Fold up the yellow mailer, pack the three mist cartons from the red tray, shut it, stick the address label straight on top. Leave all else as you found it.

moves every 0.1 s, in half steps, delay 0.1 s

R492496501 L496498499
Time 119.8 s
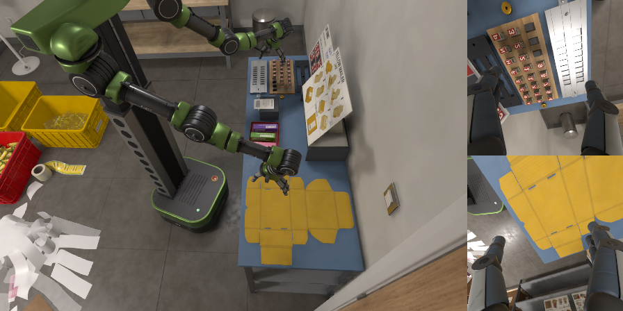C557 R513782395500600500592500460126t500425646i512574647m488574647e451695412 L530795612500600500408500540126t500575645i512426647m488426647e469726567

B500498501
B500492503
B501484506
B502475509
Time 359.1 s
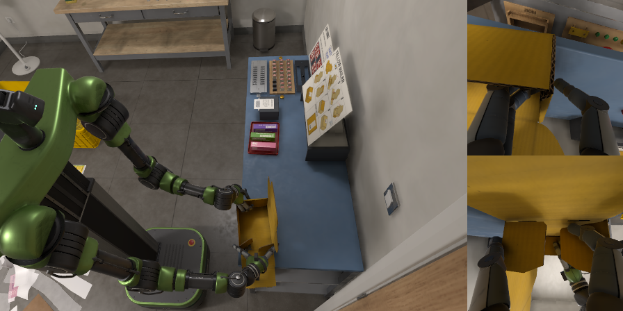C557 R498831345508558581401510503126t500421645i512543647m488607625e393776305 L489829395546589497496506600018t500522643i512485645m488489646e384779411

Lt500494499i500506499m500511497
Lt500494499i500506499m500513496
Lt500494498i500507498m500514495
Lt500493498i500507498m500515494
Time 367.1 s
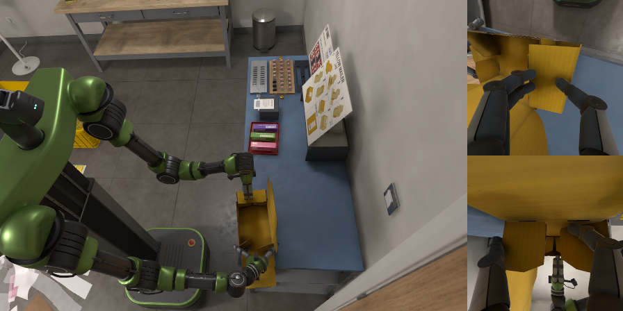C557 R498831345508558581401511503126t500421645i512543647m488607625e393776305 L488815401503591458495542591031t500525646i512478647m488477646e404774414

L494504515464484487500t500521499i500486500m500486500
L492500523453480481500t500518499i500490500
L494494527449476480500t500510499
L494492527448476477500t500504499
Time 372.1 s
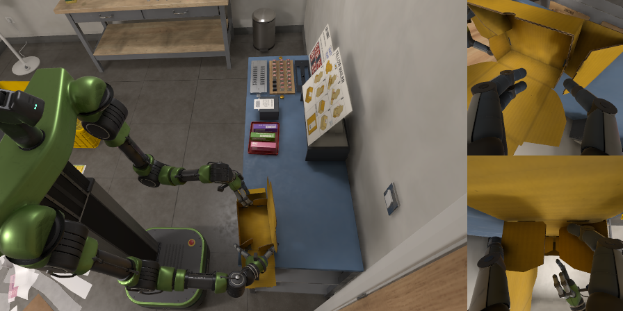C557 R497831346509558581401511503126t500420644i512542646m488600630e392776305 L488806393547581466494541591059t500538645i512463647m488463646e382779414

hold
L500490527482500500500t500504500i500496500m500496500
L499480555464500498500t500513500i500487500m500487500
L498472578448500496500t500513500i500486500m500486500
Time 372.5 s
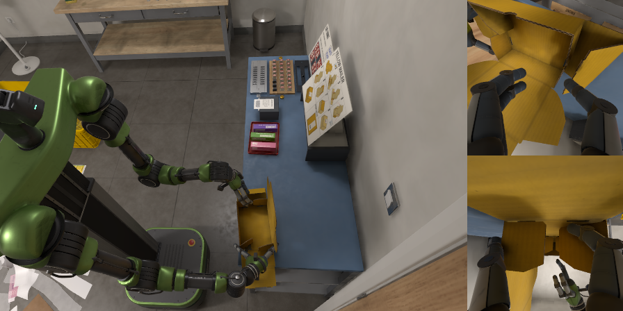C557 R497831346509558581401511503126t500420644i512542646m488600630e392776305 L488805394547580462494545589063t500541645i512461647m488461646e382779414

L497474583444500495500t500510500
L494496577441500496500
L496520567441500496500
L496542559441500496500
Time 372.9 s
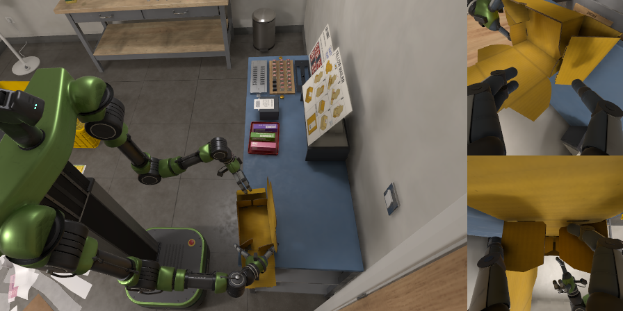C557 R497831346509558581401511503126t500420644i512542646m488600630e393776305 L487802407549562439496572570087t500552645i512449647m488449646e379780417

L498552553445498497500
L497560540458498496500
L498566526474498498500
L499568512
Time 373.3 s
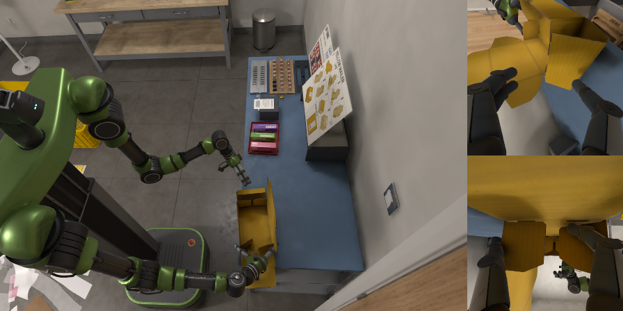C557 R497831346509558581401511503126t500420644i512542646m488600630e392776305 L487810415550541423497589545087t500553645i512449647m488449646e379780419

L499566504496500499500
L501554496
L500542490
L501524480
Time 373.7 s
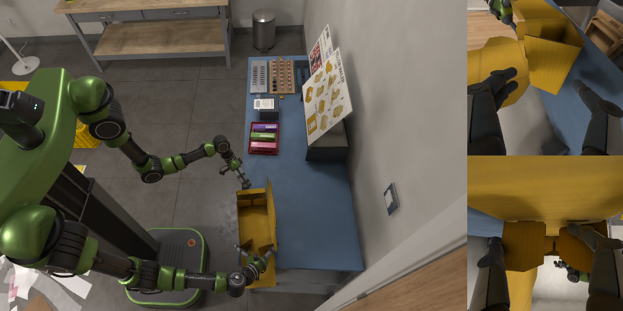C557 R497831346509558581401511503126t500420644i512542646m488600630e392776305 L487821416550537422498591542087t500553645i512449647m488449646e379780420

L501512469
L502502466
L502496467
L501494471502500500500
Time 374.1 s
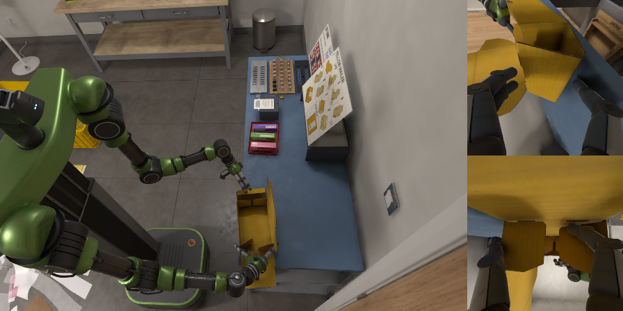C557 R497831346509558581401511503126t500420644i512542646m488600630e393776305 L487823411550538422498591542087t500553645i512449647m488449646e378780419

L500490475504500501500
L502488476508500502500
L501486478512500501500
L502486476516500502500
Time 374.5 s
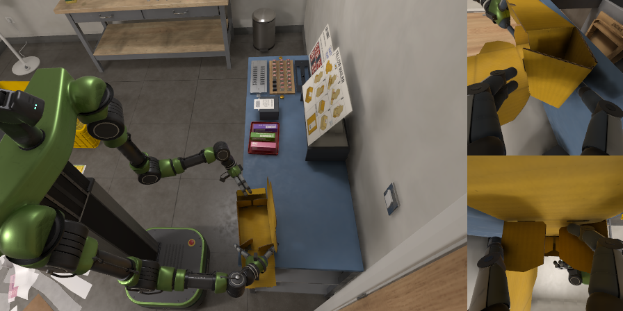C557 R497831346509558581401511503126t500420644i512542646m488600630e393776305 L487821407550540423497589545087t500553645i512449647m488449646e377780418

L502486476516500502500
L502486474518500500500
L502488476518500500500t500499500
hold
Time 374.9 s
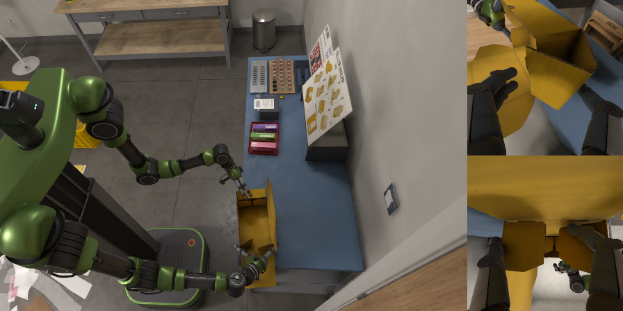C557 R497831346509558581401511503126t500420644i512542646m488600630e393776305 L487819403550548428497584554088t500553645i512449647m488449646e376780417

L500496490
hold
L500500498
hold
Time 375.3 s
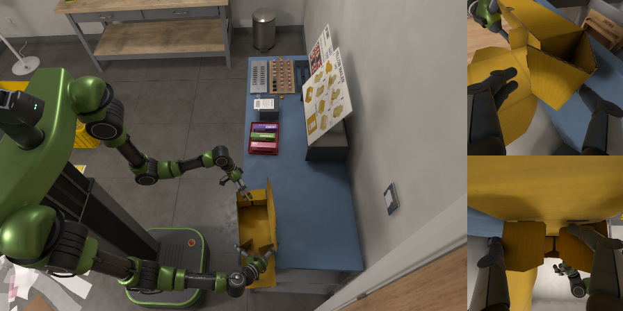C557 R497831346509558581401511503126t500420644i512542646m488600630e393776305 L487818402550551430497582557088t500553645i512449647m488449646e375780417

hold
L501496496502500500500i500508500m500509500
L500494492504500501500i500512500m500513500
L501494488506500501500i500512500m500512500
L501496488506500499500t500495500i500499500m500500501
L501500488508500500500t500485500i500503500m500503500
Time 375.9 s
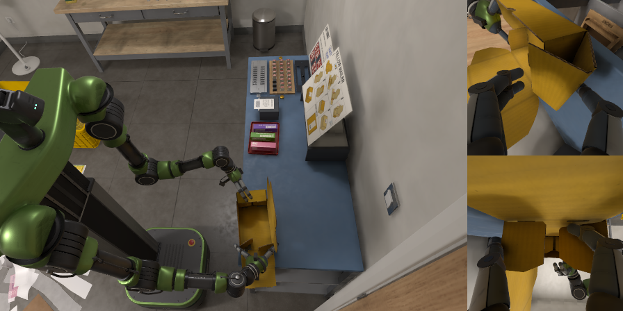C557 R497831346509558581401511503126t500420644i512542646m488600630e393776305 L488818400549553431496581559076t500553645i512459647m488460646e376780417

L501500486510500500500t500475498i500511499m500511499
L502502484516500502500t500470495i500519497m500519497
L502504484522500501500t500479496i500515498m500515498
L501506480531500501500t500507502i500495501m500494501
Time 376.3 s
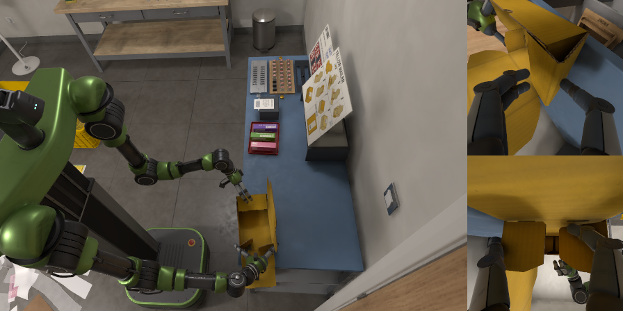C557 R497831346509558581401511503126t500420644i512542646m488600630e393776305 L488818398549558435496576564039t500528643i512471645m488472645e375780417

L501506478534500502500t500516504i500489502
L502504474536500502500t500518503
L502504474534500502500t500511501
L503504472534500502500t500506500
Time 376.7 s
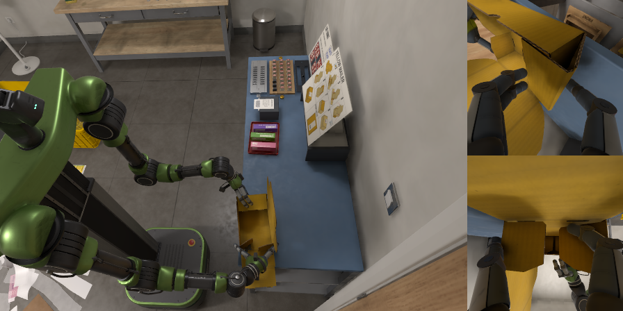C557 R497831346509558581401511503126t500420644i512542646m488600630e393776305 L488819395549570448495562578062t500542646i512463647m488464647e376780416

L503504472534500502500t500502500
L502504474533500502500t500498500
L501504478529500501500t500495500
L500508482531500501500t500494500
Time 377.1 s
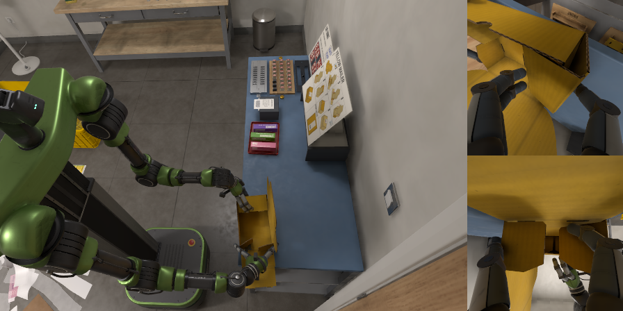C557 R497831346509558581401511503126t500420644i512542646m488600630e393776305 L488820391548579462494545589067t500547646i512463647m488463647e379780415

L502514484536500503500t500493499
L501516486542500504500t500492499
L501516488542500504500t500492499
L500512492530500503500t500497500i500501500m500501500
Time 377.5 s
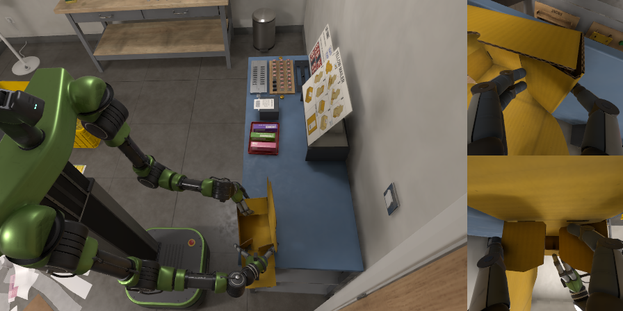C557 R497831346509558581401511503126t500420644i512542646m488600630e393776305 L488822389547586480494526596062t500541645i512462647m488463647e382779413

Lt500495499i500505499m500505499
Lt500492499i500509499m500508499
Lt500493499i500506499m500506499
Lt500494500i500505500m500504500
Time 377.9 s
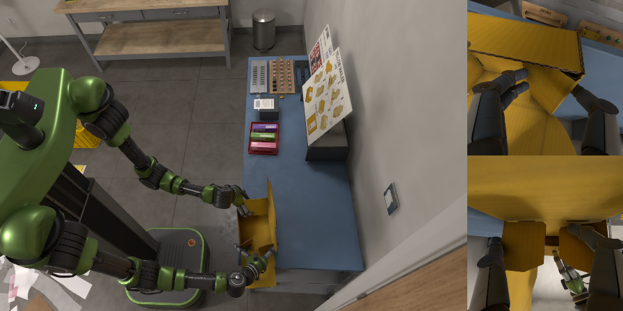C557 R497831346509558581401511503126t500420644i512542646m488600630e393776305 L488823389546588489494515599054t500539645i512467646m488468646e385779411

Lt500496500i500501500m500500501
Lt500498500
Li500499500m500498500
L500502498502500500500t500493500i500502500m500502500
L500508500510500500500t500483497i500510498m500510497
